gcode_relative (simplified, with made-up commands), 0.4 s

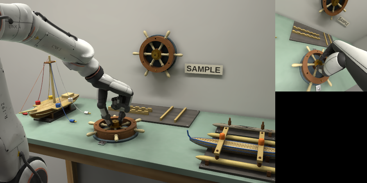R 528 -11 54, 1 1 -100, 85 -53 0, 9, tips 22 46 176, 22 89 178, 10 64 89, -14 60 80, -31 60 72. Base. Camera -350 -477 436, 89 38 -27, 38 -92 -3

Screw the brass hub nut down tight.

G91 G1 X0.3 Y0.3 Z0.0 A-0.2 B-0.1 C-36.9 S0.0
